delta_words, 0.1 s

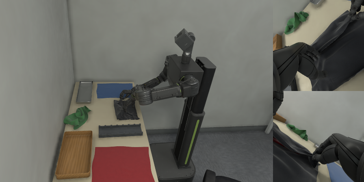R -60 1029 1525, -61 73 -31, -73 -67 -16, 0, tips 14 32 105, 18 42 105, 4 39 105, -11 38 102, -23 40 91. L 18 1021 1372, 21 98 3, 97 -21 14, 40, tips 13 -13 105, 18 -66 105, 4 -66 105, -10 -66 102, -24 -67 91. Base. Camera 1069, 4 52 85, 100 -7 0

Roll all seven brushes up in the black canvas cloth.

R right 0 open 1t503531484i498483492m500492496r500500500l500500500 L left 3 up 7 near 1 tipaway 1 ccw 1 open 8t500506500i500495500m500495500r500495500l500494500 B500500500
